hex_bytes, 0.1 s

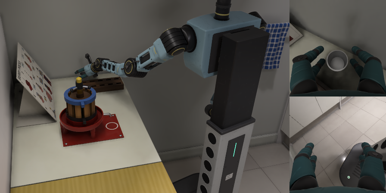R 557 1255 1616, 67 72 -20, -41 13 -90, 112, tips 19 -66 131, 19 66 131, -19 66 131, -19 -66 131. L -332 991 1868, -59 57 57, 69 0 72, 67, tips 19 41 131, 19 -42 131, -19 -42 131, -19 41 131. Base. Camera 1857, 2 52 85, 100 -3 0

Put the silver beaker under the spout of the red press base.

8008008008008008000008008008008008008008008008008008008008008008008008008007048007C78008008357FF800867801800798800800800800
